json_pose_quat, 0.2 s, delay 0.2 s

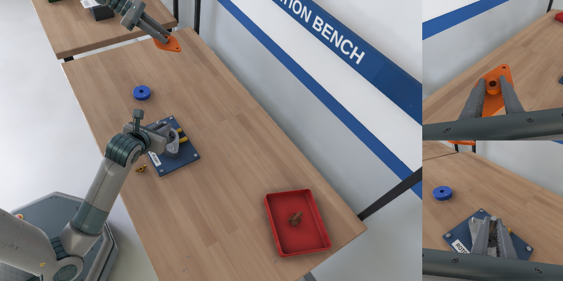R 612 -117 112, 65 49 -58, 60 -80 -1, 13. L 787 235 176, 64 -52 -57, -63 -78 0, 31. Camera 384 -685 910, 35 46 -82, 86 -51 8
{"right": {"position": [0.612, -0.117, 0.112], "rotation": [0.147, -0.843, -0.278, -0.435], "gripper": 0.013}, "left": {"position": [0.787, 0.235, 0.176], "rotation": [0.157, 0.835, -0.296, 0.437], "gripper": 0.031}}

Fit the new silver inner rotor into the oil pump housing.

{"right": {"position": [0.612, -0.117, 0.105], "rotation": [0.146, -0.843, -0.278, -0.436], "gripper": 0.000}, "left": {"position": [0.786, 0.235, 0.177], "rotation": [0.156, 0.835, -0.296, 0.437], "gripper": 0.001}}
